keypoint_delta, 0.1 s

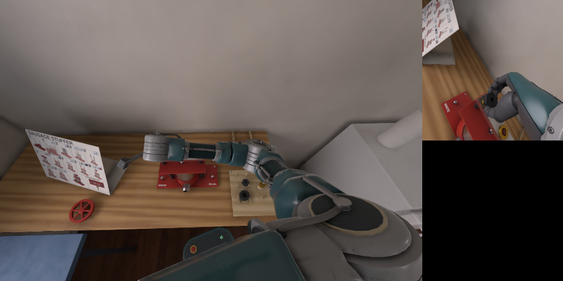R -221 558 310, -1 100 3, -52 -3 86, 29, tips 14 23 124, 24 67 125, 6 68 125, -10 41 57, -22 41 52. Base. Camera 838, 0 83 56, 100 0 0

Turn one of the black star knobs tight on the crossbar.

R496500499484501509526501493t503515497i499494498m501493497r500500500l500500500 B500500500
